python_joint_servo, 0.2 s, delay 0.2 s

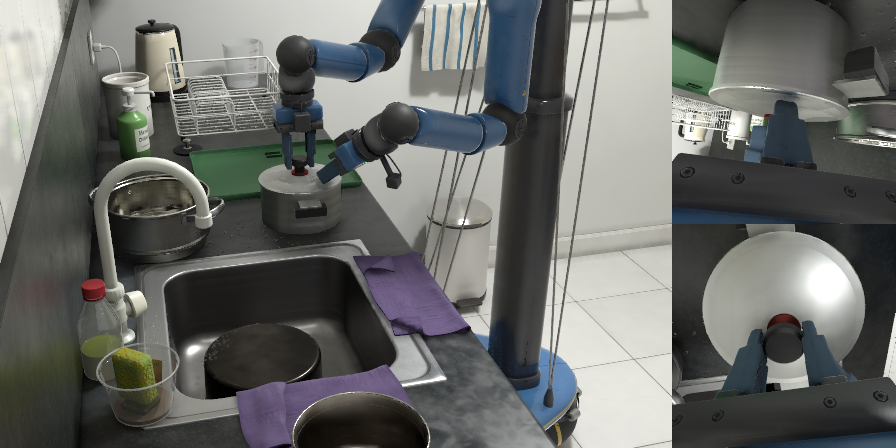R joints -42 40 66 0 -107 -49, 505 168 1031, 0 -1 -100, -100 -2 0, 36. L joints 27 -7 116 49 -92 -67, 462 221 1015, 50 -59 -64, 76 65 1, 0. Torso joints 789. Base. Camera 806 1721 1630, -21 -88 -43, -97 24 -1
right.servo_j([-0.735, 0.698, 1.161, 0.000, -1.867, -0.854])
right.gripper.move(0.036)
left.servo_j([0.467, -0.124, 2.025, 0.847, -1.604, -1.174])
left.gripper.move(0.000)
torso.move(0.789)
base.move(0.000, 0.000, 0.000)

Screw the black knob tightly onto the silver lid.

right.servo_j([-0.738, 0.702, 1.151, 0.000, -1.862, -0.404])
right.gripper.move(0.027)
left.servo_j([0.458, -0.122, 2.004, 0.839, -1.595, -1.176])
